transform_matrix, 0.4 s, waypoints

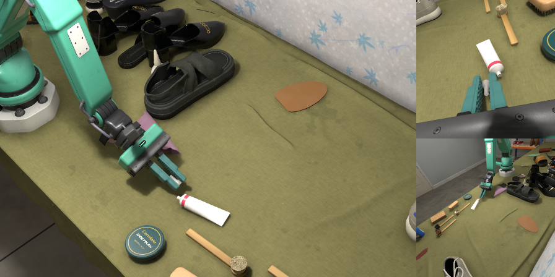R 489 100 35, 84 17 -52, 12 -98 -13, 12. Camera 1246 -366 1065, -56 42 -72, 67 74 -9
matrix: 0.535 0.119 0.836 0.489 -0.048 -0.984 0.171 0.100 0.843 -0.131 -0.521 0.035; gripper: 0.012

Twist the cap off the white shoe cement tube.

matrix: 0.561 0.176 0.809 0.483 -0.009 -0.976 0.219 0.130 0.828 -0.130 -0.546 0.019; gripper: 0.025
